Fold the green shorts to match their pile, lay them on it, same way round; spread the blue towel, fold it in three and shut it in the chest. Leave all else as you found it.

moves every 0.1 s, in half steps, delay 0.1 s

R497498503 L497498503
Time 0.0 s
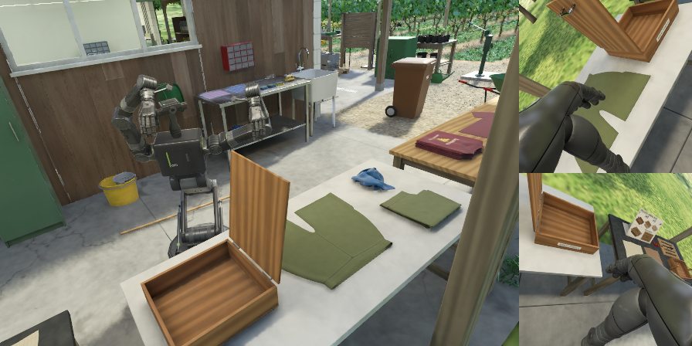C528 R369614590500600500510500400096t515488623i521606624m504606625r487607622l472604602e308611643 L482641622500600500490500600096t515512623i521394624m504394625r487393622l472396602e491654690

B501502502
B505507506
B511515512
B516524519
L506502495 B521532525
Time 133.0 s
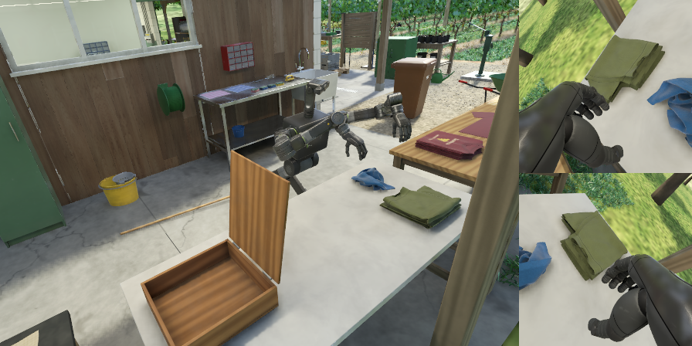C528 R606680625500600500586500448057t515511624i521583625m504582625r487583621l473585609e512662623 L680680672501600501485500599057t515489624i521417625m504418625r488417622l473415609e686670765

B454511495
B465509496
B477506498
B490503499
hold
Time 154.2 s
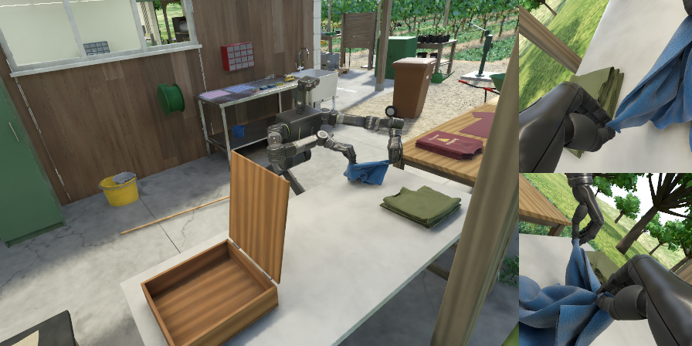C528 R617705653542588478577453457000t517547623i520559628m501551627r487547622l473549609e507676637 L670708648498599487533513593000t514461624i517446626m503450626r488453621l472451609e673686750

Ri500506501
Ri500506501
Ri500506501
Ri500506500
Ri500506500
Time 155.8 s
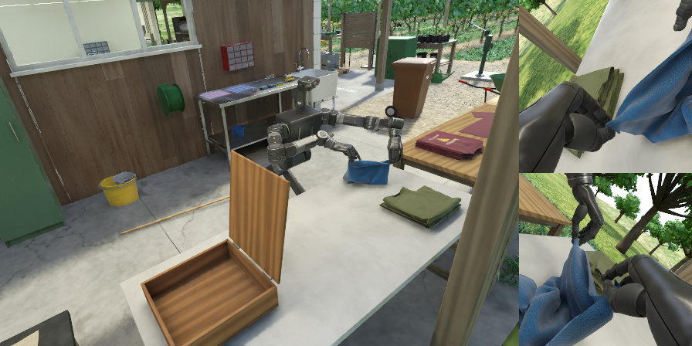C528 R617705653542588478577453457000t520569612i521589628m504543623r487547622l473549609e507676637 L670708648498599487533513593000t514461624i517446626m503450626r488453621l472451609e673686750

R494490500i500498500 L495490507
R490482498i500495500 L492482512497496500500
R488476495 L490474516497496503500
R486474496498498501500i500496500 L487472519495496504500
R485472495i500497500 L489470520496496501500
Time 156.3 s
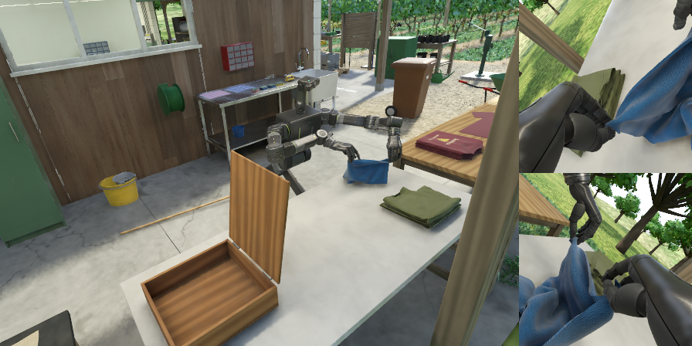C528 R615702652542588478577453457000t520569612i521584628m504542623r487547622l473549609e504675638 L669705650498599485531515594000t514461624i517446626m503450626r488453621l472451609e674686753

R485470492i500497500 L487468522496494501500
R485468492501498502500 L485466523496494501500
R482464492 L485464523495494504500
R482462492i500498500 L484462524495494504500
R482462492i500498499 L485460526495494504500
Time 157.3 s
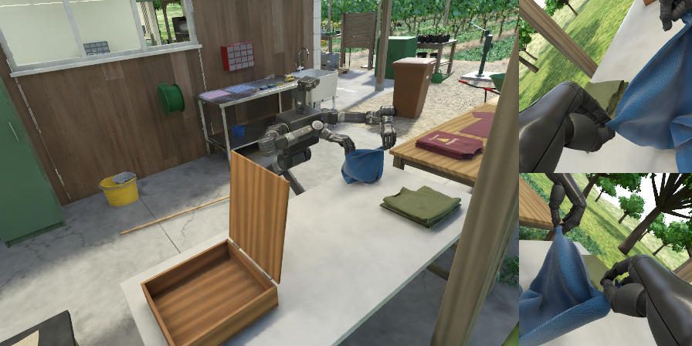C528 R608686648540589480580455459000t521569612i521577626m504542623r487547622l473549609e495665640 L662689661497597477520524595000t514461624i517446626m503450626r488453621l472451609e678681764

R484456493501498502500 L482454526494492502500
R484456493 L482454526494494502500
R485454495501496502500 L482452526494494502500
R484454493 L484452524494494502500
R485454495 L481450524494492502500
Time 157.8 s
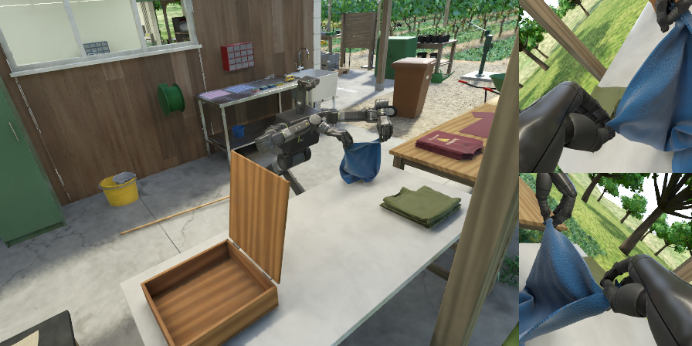C528 R604676646539590481581456461000t521569612i521576626m504542623r487547622l473549609e492661641 L658679666496596472515529595000t514461624i517446626m503450626r488453621l472451609e679678769

R485454495500498500500 L481452524496492501500
R486454496 L483452523494492500500
R486454496500496500500 L484452521494494500500
R488454495 L483454520493494501500
R488454495500496500500e494480508 L483452520493494501500
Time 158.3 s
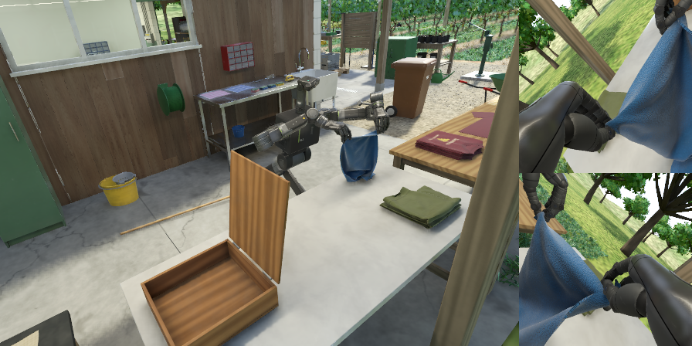C528 R601666645540590482582456462000t521569612i521576626m504542623r487547622l473549609e490658642 L655668671498594467509533594000t514461624i517446626m503450626r488453621l472451609e680674771

R488456495 L483454520494494500500i503518492e499474508
R488456495 L483454520494494500500
R489458496500498500500 L484454519496494501500
R490460498 L484458519496494501500
R490460498500498503500 L487458516496494501500
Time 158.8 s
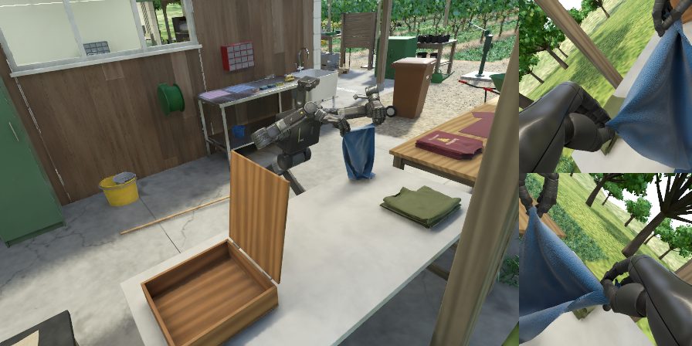C528 R599657644540590483583457464000t521570612i521576626m504542622r487547622l473549609e489654644 L651658675499593463504537593000t514461624i517446626m503450626r488453621l472451609e679668772

R490462498498498501500 L487460516494494500500
R492464499500498500500 L489462515494496500500
R492466499500498500500 L488464513494496500500
R492468499 L488466513496496501500
R493470498500498500500 L489468512497496500500
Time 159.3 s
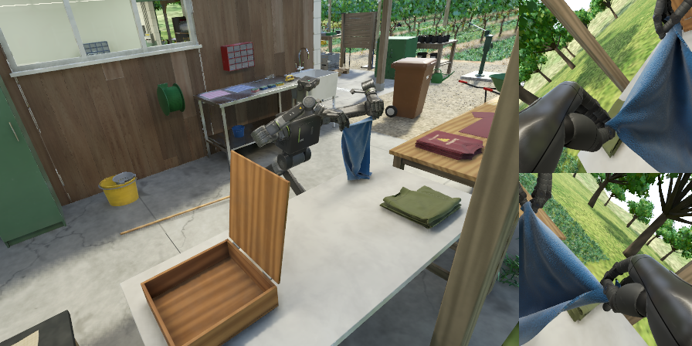C528 R597649643539590483584457465000t521570611i521576626m504541622r487547622l473549609e490652644 L649649678500591459500541591000t514461624i517446626m503450626r488453621l472451609e679665772

R493474498 L491472511497496500500
R496480498 L494480508
hold
hold
hold
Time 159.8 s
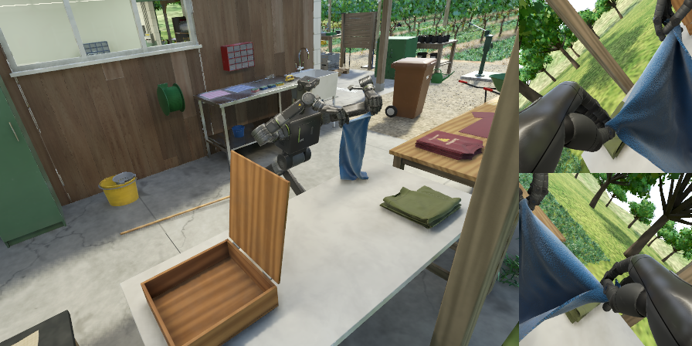C528 R597645642539591483584458466000t521570611i521576626m504541622r487547622l473549609e490651645 L647645679501591458498542591000t514461624i517446626m503450626r488453621l472451609e678663772

R497498503
R497498503
hold
hold
hold
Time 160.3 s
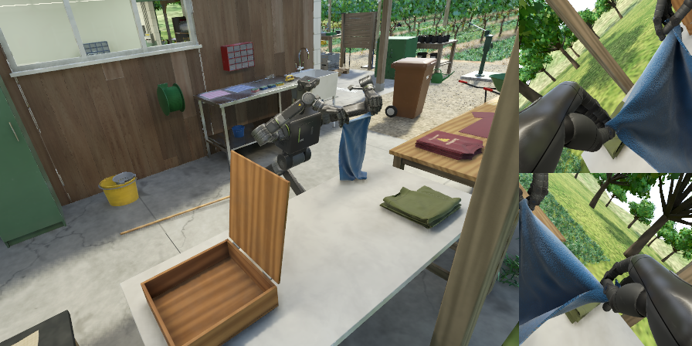C528 R597645643539590483584457466000t521570611i521576626m504541622r487547622l473549609e490651645 L647645679501591458498542591000t514461624i517446626m503450626r488453621l472451609e678663772

hold
hold
hold
hold
hold
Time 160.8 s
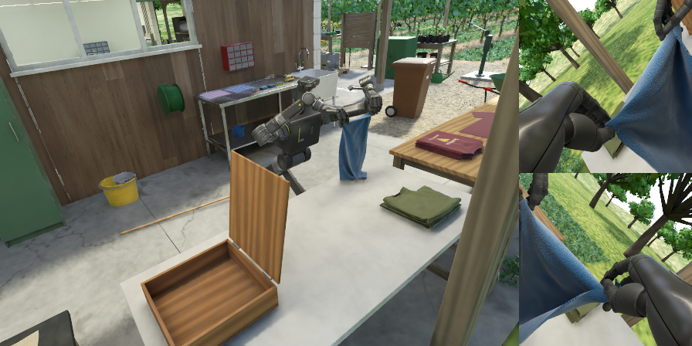C528 R597645643539590483584457466000t521570611i521576626m504541622r487547622l473549609e490651645 L647645679501591458498542591000t514461624i517446626m503450626r488453621l472451609e678663772

hold
hold
hold
hold
hold
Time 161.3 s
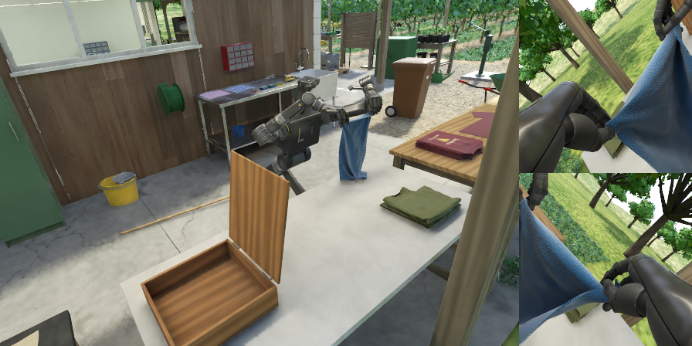C528 R597645643539590483584457466000t521570611i521576626m504541622r487547622l473549609e490651645 L647645679501591458498542591000t514461624i517446626m503450626r488453621l472451609e678663772

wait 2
B498496500
B495488500
B490478500
B486470500
B482462500
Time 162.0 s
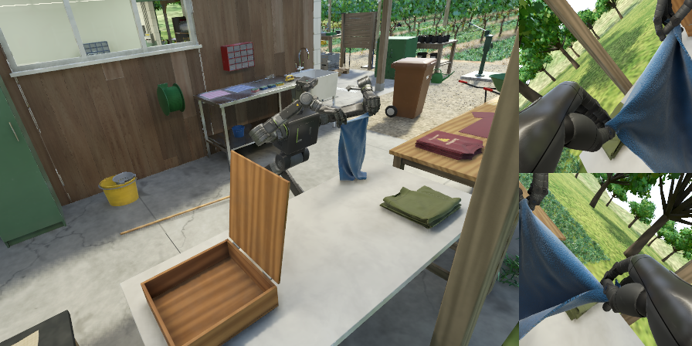C528 R589645641539591483584458466000t521570611i521576626m504541622r487547622l473549609e482651643 L640645678501591458498542591000t514461624i517446626m503450626r488453621l472451609e670662770

B480454500
B477448500
B474443500
B472439500
B471435500
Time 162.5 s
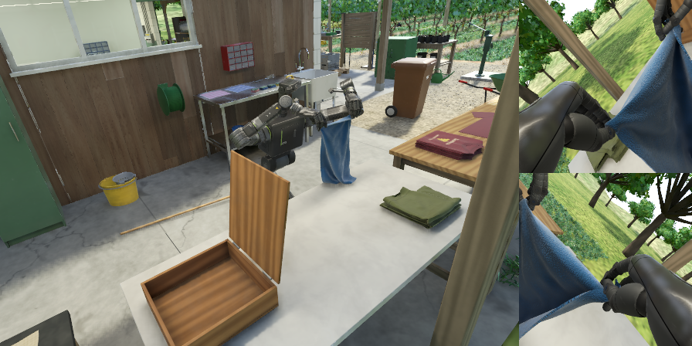C528 R560645635539591483584458466000t521570611i521576626m504541622r487547622l473549609e453651637 L611645672501591458498542591000t514461624i517446626m503450626r488453621l472451609e641663764

B470433500
B470434500
B470434500
B471436500
B472438500
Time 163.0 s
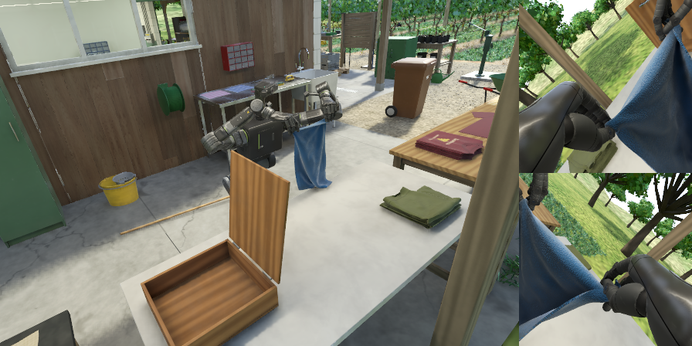C528 R523645627539590483584457466000t521570611i521576626m504541622r487547622l473549609e417651630 L573645664501591458498542591000t514461624i517446626m503450626r488453621l472451609e605663757

B474443500
B477449500
B480455500
B483462500
B487470500
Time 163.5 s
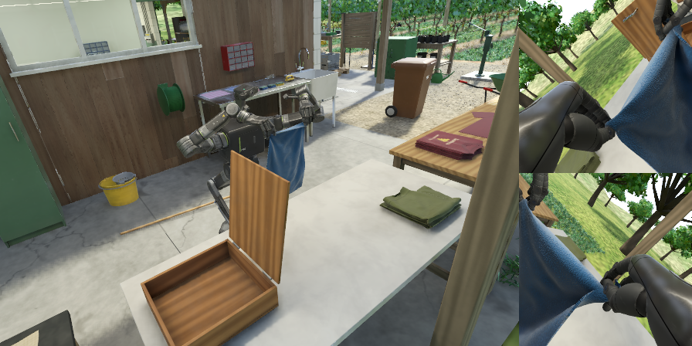C528 R495645621539590483584457466000t521570611i521576626m504541622r487547622l473549609e389651624 L546645658501591458498542591000t514461624i517446626m503450626r488453621l472451609e577663751

B490478500
B494487500
hold
hold
hold
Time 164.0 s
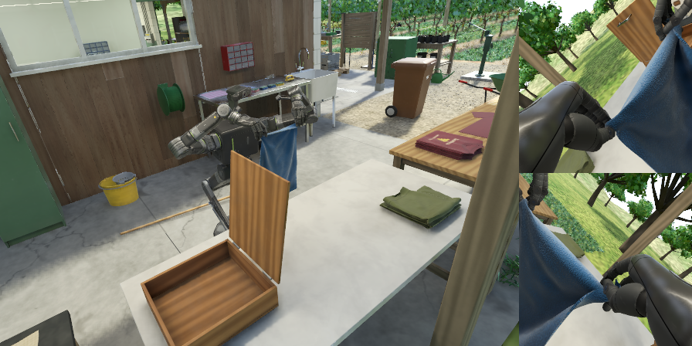C528 R489645620539590483584457466000t521570611i521576626m504541622r487547622l473549609e383651622 L539645657501591458498542591000t514461624i517446626m503450626r488453621l472451609e571663750

hold
hold
R494498502
hold
hold
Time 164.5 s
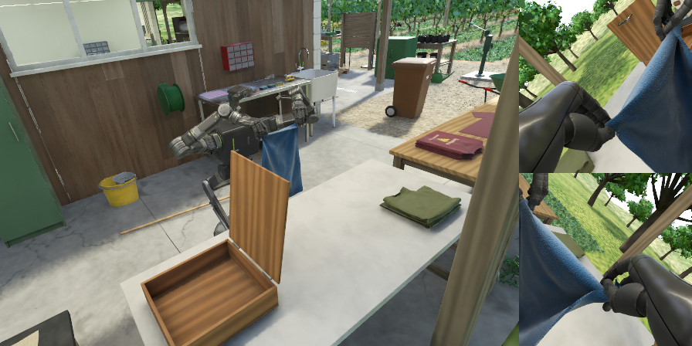C528 R489645620539590483584457466000t521570611i521576626m504541622r487547622l473549609e383651622 L539645657501591458498542591000t514461624i517446626m503450626r488453621l472451609e571663750

hold
hold
R498496501 L498498501
hold
hold
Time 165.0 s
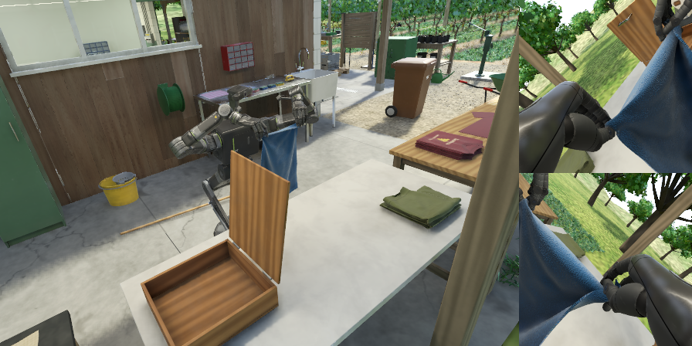C528 R489645620539590483584457466000t521570611i521576626m504541622r487547622l473549609e383651622 L540645657501591458498542591000t514461624i517446626m503450626r488453621l472451609e571663750

hold
hold
hold
hold
hold
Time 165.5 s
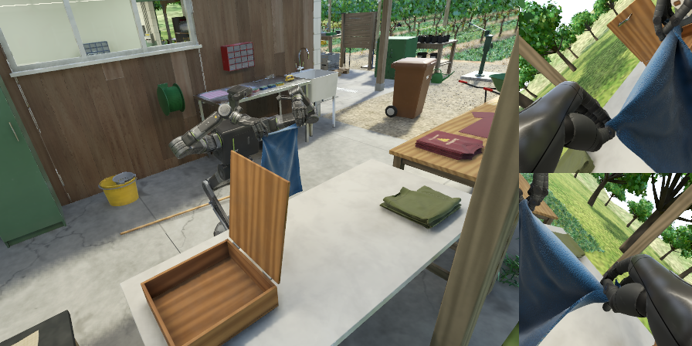C528 R489645620539590483584457466000t521570611i521576626m504541622r487547622l473549609e383651622 L540645657501591458498542591000t514461624i517446626m503450626r488453621l472451609e571663750

hold
hold
hold
hold
hold
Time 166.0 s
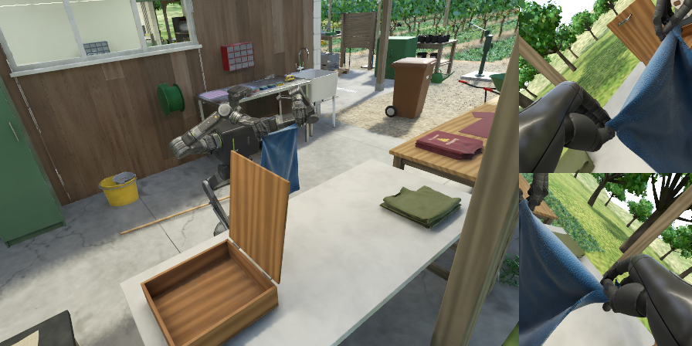C528 R489645620539590483584457466000t521570611i521576626m504541622r487547622l473549609e383651622 L540645657501591458498542591000t514461624i517446626m503450626r488453621l472451609e571663750

L500498503
hold
hold
hold
hold
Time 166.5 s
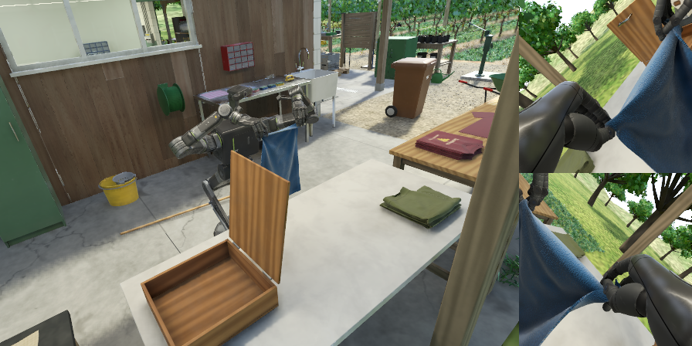C528 R489645620539590483584457466000t521570611i521576626m504541622r487547622l473549609e383651622 L540645657501591458498542591000t514461624i517446626m503450626r488453621l472451609e571663750

hold
hold
hold
hold
hold
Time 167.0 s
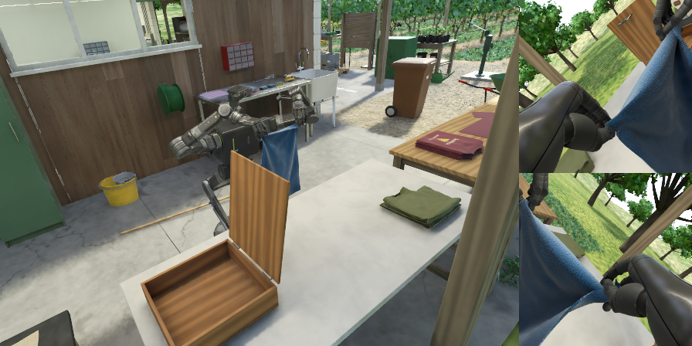C528 R489645620539590483584457466000t521570611i521576626m504541622r487547622l473549609e383651622 L540645657501591458498542591000t514461624i517446626m503450626r488453621l472451609e571663750

hold
hold
hold
hold
hold
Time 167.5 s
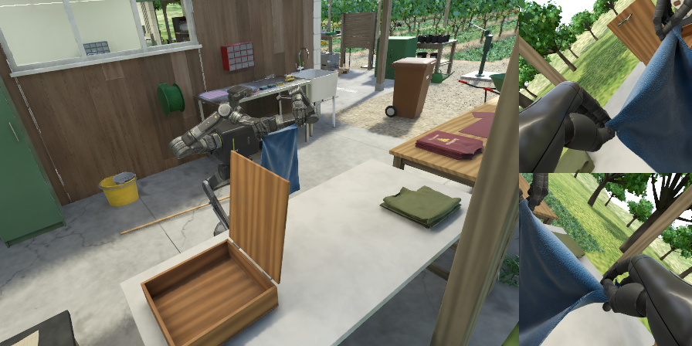C528 R489645620539590483584457466000t521570611i521576626m504541622r487547622l473549609e383651622 L540645657501591458498542591000t514461624i517446626m503450626r488453621l472451609e571663750

hold
hold
hold
hold
hold
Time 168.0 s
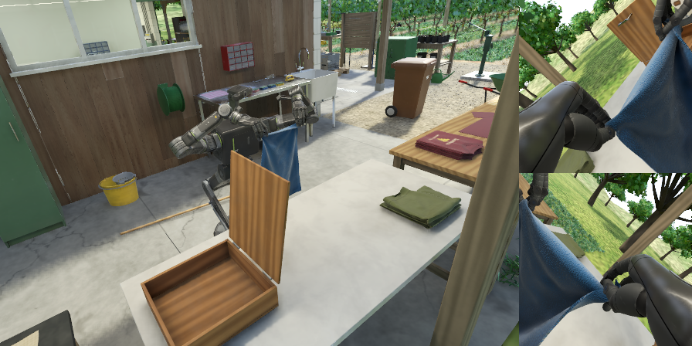C528 R489645620539590483584457466000t521570611i521576626m504541622r487547622l473549609e383651622 L540645657501591458498542591000t514461624i517446626m503450626r488453621l472451609e571663750

hold
hold
hold
hold
hold
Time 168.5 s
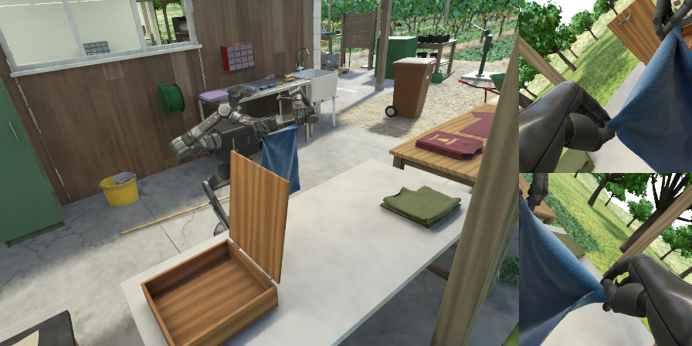C528 R489645620539590483584457466000t521570611i521576626m504541622r487547622l473549609e383651622 L540645657501591458498542591000t514461624i517446626m503450626r488453621l472451609e571663750

hold
R498512501 L498512501
R498526501 L498526501
R500540500501500502500 L500540500503498500500
R500544500 L500542500
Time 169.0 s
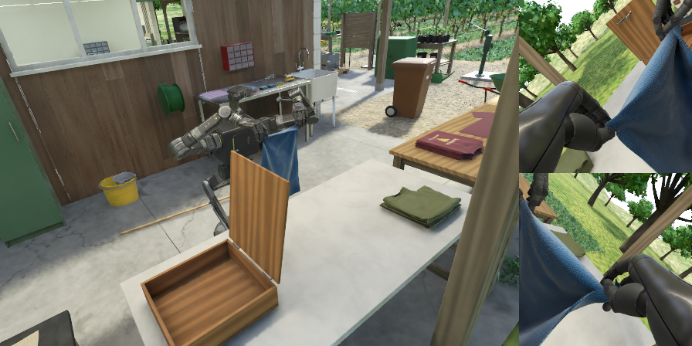C528 R489649620539591483584458466000t521570611i521576626m504541622r487547622l473549609e382653622 L540649657501591458498542591000t514461624i517446626m503450626r488453621l472451609e571665751

R502546499501500502500 L500546500
R502550499501500502500 L502548499
R503552497 L500552497503500500500
R503554497501500502500 L502554496503498500500
R505556496500500503500e495518497 L503556495503498500500
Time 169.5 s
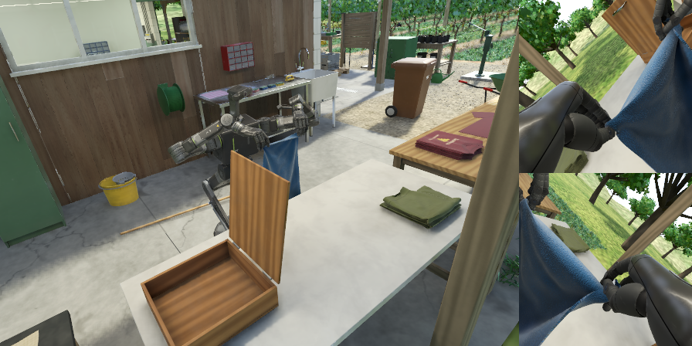C528 R490661619538591484584459465000t521570611i521576626m504541622r487547622l473549609e380658621 L540661656501592460497540592000t514461624i517446626m503450626r488453621l472451609e572671753

R506558495501500504500e496518495 L505558493503498500500
R508560493e495518494 L505560493
R506562492 L505562490503498500500
R506564492501498502500 L505564490
R509564492 L505562488503498500500
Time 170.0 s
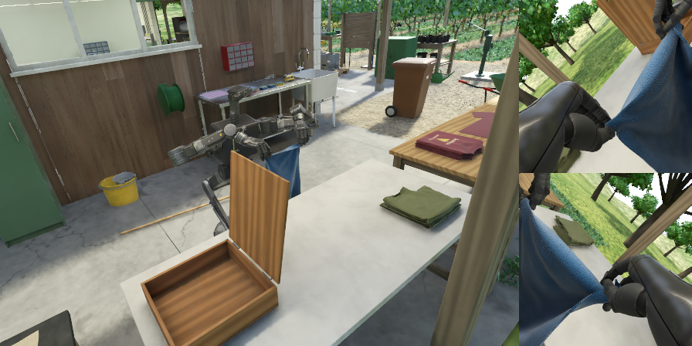C528 R492676618536592485585461465000t521570611i521576626m504541622r487547622l473549609e379663620 L542676654502592462496538592000t514461624i517446626m503450626r488453621l472451609e573678755

R511564491503500503500 L508564488e501524510
R511564488 L508566485
R513566484500500503500 L511566485503500500500
R516566481 L513566481
R517568477501500502500 L517566477
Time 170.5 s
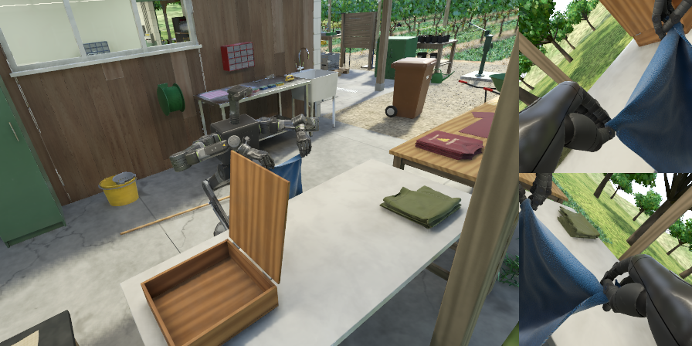C528 R495692614534593486586463465000t521570611i521576626m504541622r487547622l473549609e380670618 L544692650502593464495536593000t514461624i517446626m503450626r488453621l472451609e573684757

R519566476501500502500 L518566474
R519564473e515520495 L519564473502500499500
R521560472e515520495 L521562472
R521558469501500502500 L522558470
R522556468 L524554469501498502500
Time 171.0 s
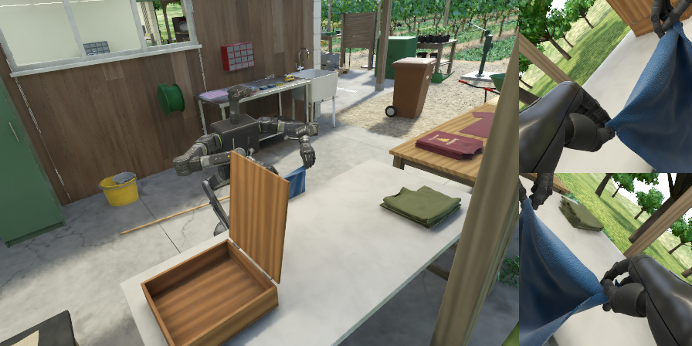C528 R500707607533593487587465465000t521570611i521576626m504541622r487547622l473549609e384676617 L549707643502594465496535594000t514461624i517446626m503450626r488453621l472451609e572691755

R524550466 L525548468
R524542466498500501500 L524544466
R524538466 L525538468
R524534466 L524534466
R525532465 L528532465
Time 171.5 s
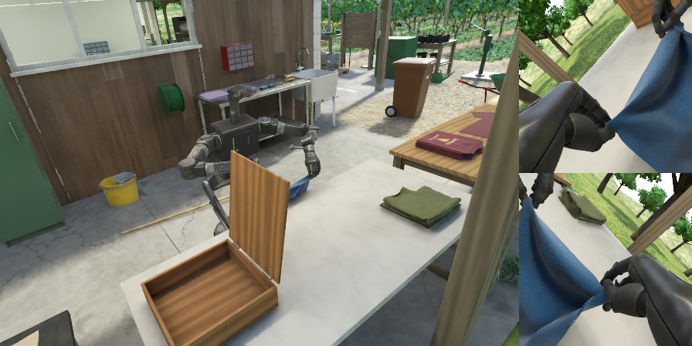C528 R506719598532594487587466465000t521570611i521576626m504541622r487547622l473549609e390681616 L556719634502594466495534594000t514461624i517446626m503450626r488453621l472451609e571696750

R527528464 L527528461
R528524462 L528526462e494502468
R527522461 L526522462e493500467
R526518462 L527518464e493502467
R525514465 L524514466
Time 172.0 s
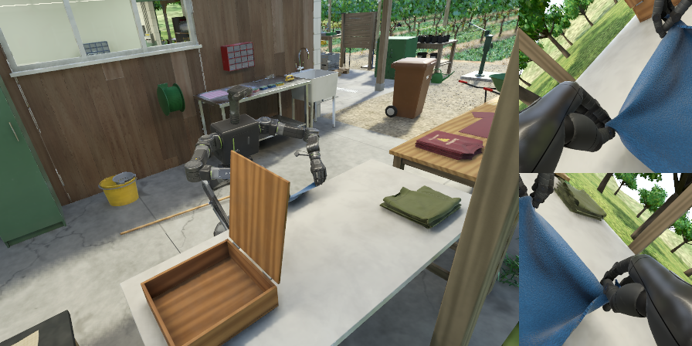C528 R512724590532594487587466465000t521570611i521576626m504541622r487547622l473549609e398683615 L562724626501594466495534594000t514461624i517446626m503450626r488453621l472451609e569697742

R522514468e534500500 L524514469
R521510472 L521510472
R513504481 L513504481
hold
hold
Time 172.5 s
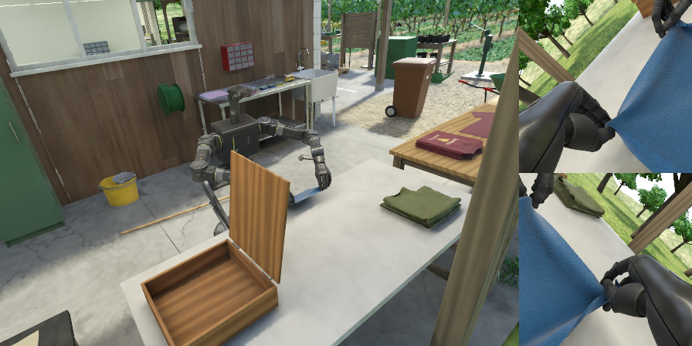C528 R517727584532594487587466465000t521570611i521576626m504541622r487547622l473549609e403684615 L566727620502594466495534594000t514461624i517446626m503450626r488453621l472451609e567698737

hold
hold
hold
hold
hold
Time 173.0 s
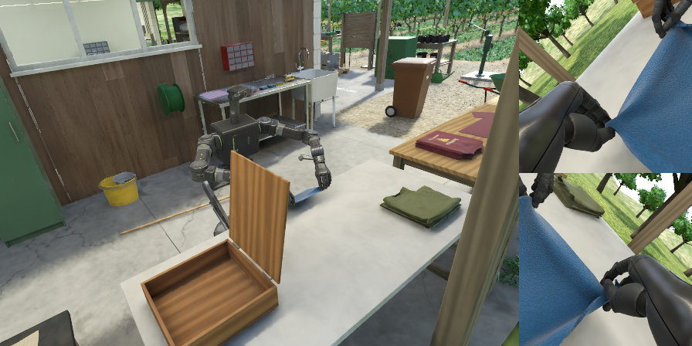C528 R517727584532594487587466465000t521570611i521576626m504541622r487547622l473549609e403684615 L566727620502594466495535594000t514461624i517446626m503450626r488453621l472451609e567698737

hold
hold
hold
hold
B503500500
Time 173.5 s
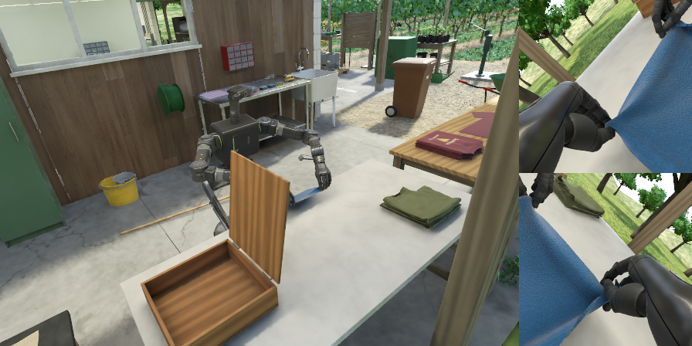C528 R517727584532594487587466465000t521570611i521576626m504541622r487547622l473549609e403684615 L566727620502594466495535594000t514461624i517446626m503450626r488453621l472451609e567698737

B509500500
B519500501
B528500501
R503502497 B537500501
L503502497 B543500501
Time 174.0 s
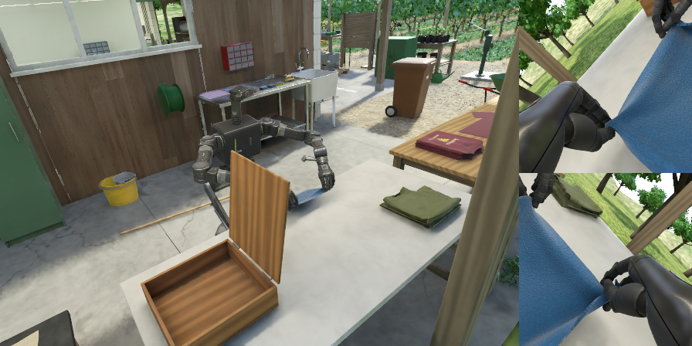C528 R523727576532594487587466465000t521570611i521576626m504541622r487547622l473549609e410684607 L572727612502594465495535594000t514461624i517446626m503450626r488453621l472451609e573698729

B549500501
B554500501
B559501501
B562501502
B562500502
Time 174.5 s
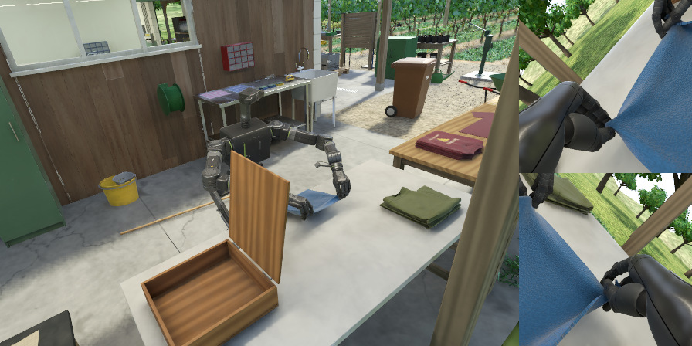C528 R541727553532594487587466466000t521570611i521576626m504541622r487547622l473549609e427684584 L590727590502594466494535594000t514461624i517446626m503450626r488453621l472451609e590698707

B561500502
B559500501
B557500501
B552500501
B546500502
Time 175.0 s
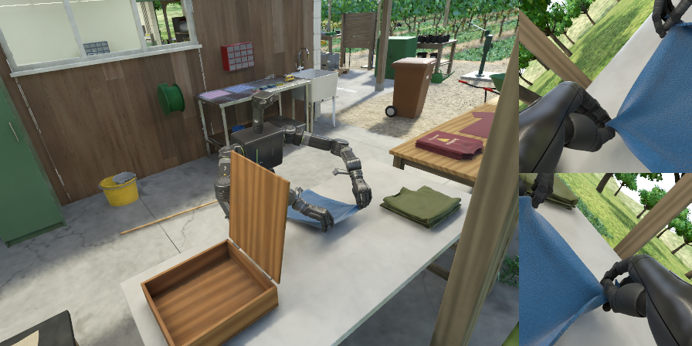C528 R561727528532594488588466466000t521570611i521576626m504541622r487547622l473549609e445684560 L610727564502594466494534594000t514461624i517446626m503450626r488453621l472451609e608698684

B540500501
B532500501
B523500500
B514500501
B506500500
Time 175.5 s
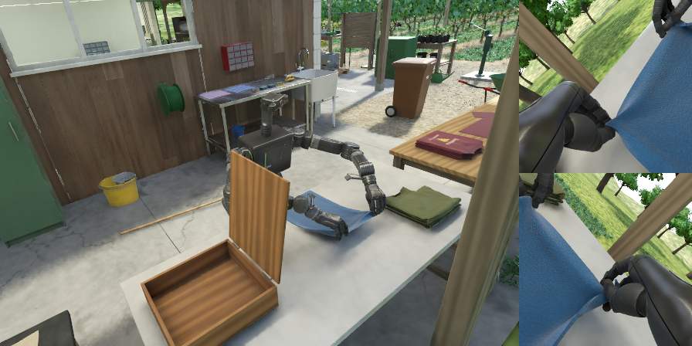C528 R569727518532594488588466466000t521570611i521576626m504541622r487547622l473549609e455683547 L618727554502594466493534594000t514461624i517446626m503450626r488453621l472451609e617698672

hold
hold
hold
hold
hold
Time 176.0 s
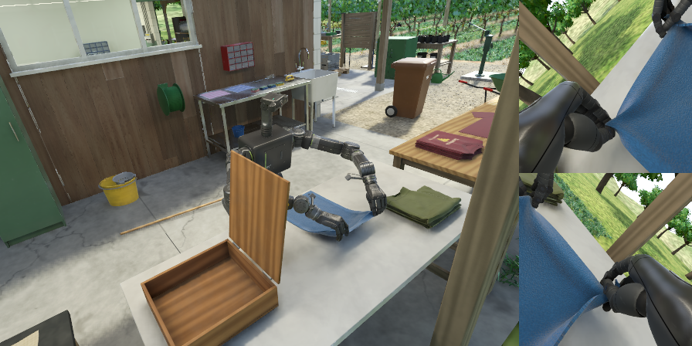C528 R569727518532594487588466466000t521570611i521576626m504541622r487547622l473549609e455684547 L618727554502594466493535594000t514461624i517446626m503450626r488453621l472451609e617698672

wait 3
R498498501
hold
hold
L498498501
hold
R502498499500502500500 L500500497
R505502493501504502500 L505500493503498500500
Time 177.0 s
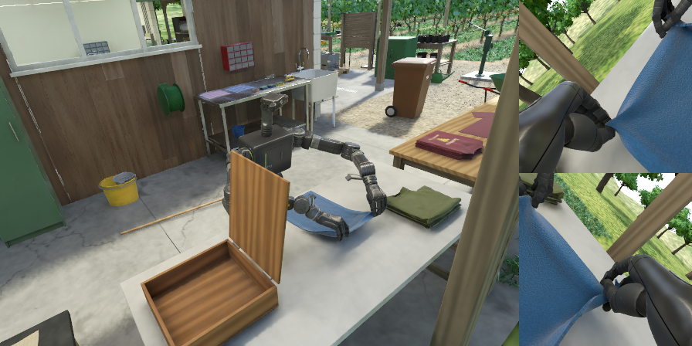C528 R569727517532594487588466466000t521570611i521576626m504541622r487547622l473549609e455684547 L618727554502594466493535594000t514461624i517446626m503450626r488453621l472451609e617698671

R510504487501506502500 L510504487503496500500
R510506484501506504500 L511504485503496500500
R510508481501506504500 L513508484503496500500
R510510481501508504500 L513508484503494500500
R511512482501510502500 L514510485504494499500
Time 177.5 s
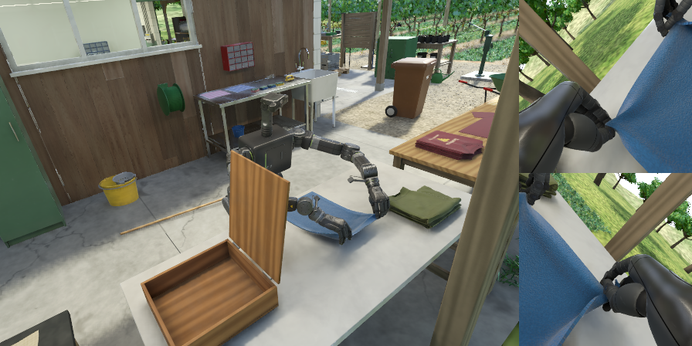C528 R572729513529595487587469462000t521570611i521576626m504541622r487547622l473549609e460684547 L621729550503595468490532594000t514461624i517446626m503450626r488453621l472451609e616698667

R510512484501510502500 L513512484504494499500
R510514484503508503500 L513512484504494499500
R507514484501508504500 L511514485503494500500
R508516488502508506500 L511514488504494499500
R507516489501510504500 L509516489506494500500
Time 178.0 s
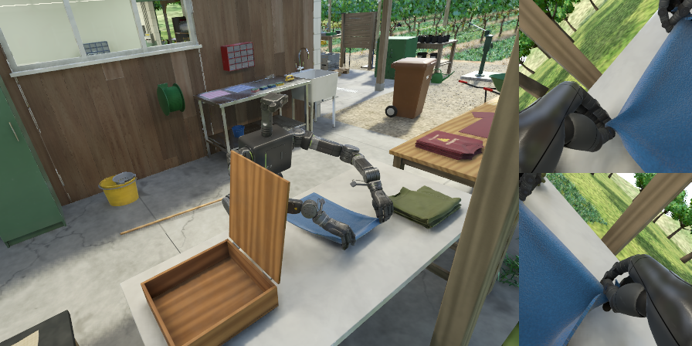C528 R574733509525596487585472455000t521570611i521576626m504541622r487547622l473549609e466686548 L624733547504596472486529595000t514461624i517446626m503450626r488453621l472451609e613698661

R505516490501510504500 L508518491506494500500
R502516490501508504500 L506518492504494502500
R502514493503506503500 L505516493503496500500
R502512496503506503500 L505514496503496500500
R500508497
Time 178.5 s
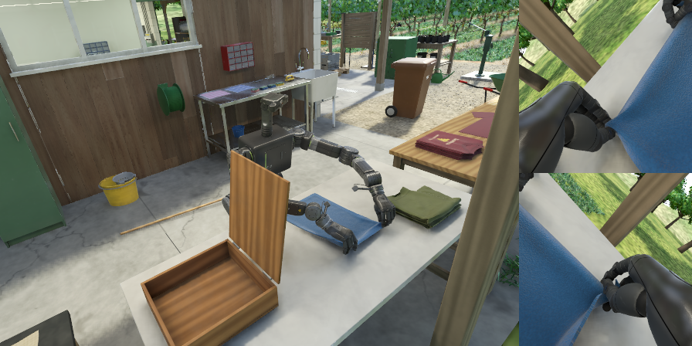C528 R575738507521597487583475449000t521570611i521576626m504541622r487547622l473549609e470687549 L625737544505597475482525595000t514461624i517446626m503450626r488453621l472451609e611699657

L501502502
hold
hold
hold
Rt493467512i500487500m500521503r500513500l499511501 Lt504472487i503516493m501508496r500499501l500498501
Rt493447514i500490500m500528503r499521501l499520501 Lt503487494i503505497m501497498r499491501l498491502
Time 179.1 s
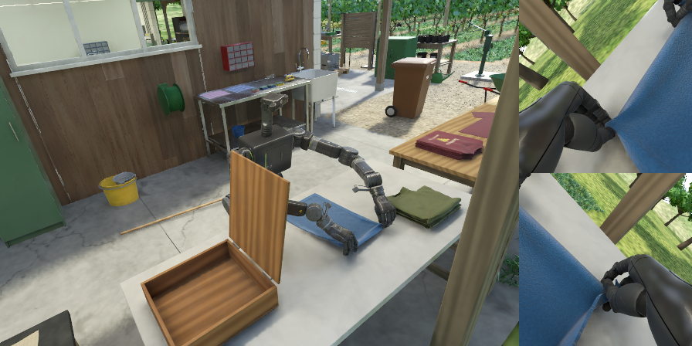C528 R575738507521597487582476449000t521566613i521574626m504545623r487549622l472551609e470687549 L626738544505597476482525595000t515461624i518446626m503450626r488453621l472451609e611699657

Rt492438510i500498499m502538501r499522500l500523500 Lt501510500i502489500m500479502r499481502l498480502
Rt497462502i500508499m503519499r501513499l501514500 Lt499521500i501483500m500478500r499472501l501478500
Rt500491500m500508500r501509499l501510500 L496496501500500500500t499524501i501483500m501483500r501481500l502484499
Rt501506500m499499501r501506500l500506500 Lt500515500i501487499m501491498r501491498
Lt500505500i500495500r501498499l501494499
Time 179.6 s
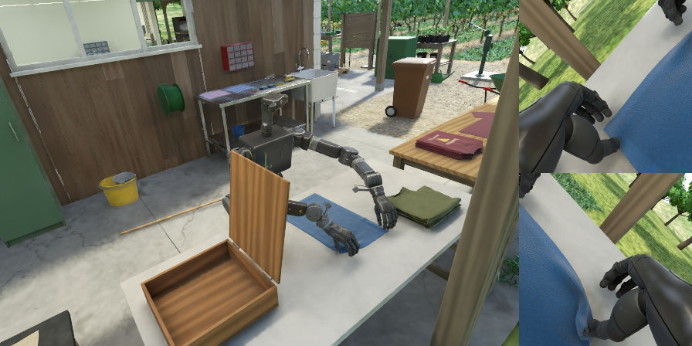C528 R575738507521597487582476449047t514513624i521575625m505577625r487574621l472576610e470687549 L626738544505597476481525595041t515482624i521426625m504427625r487425622l472426610e611699657

Rt501505500 L498498501m500498500r500499499
Rm500499500 Lt500499500
Rt500501500 Ll500499500
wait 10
R497494497 L504494502
R493486485499500498500 L515486503
R490478477 L525478502
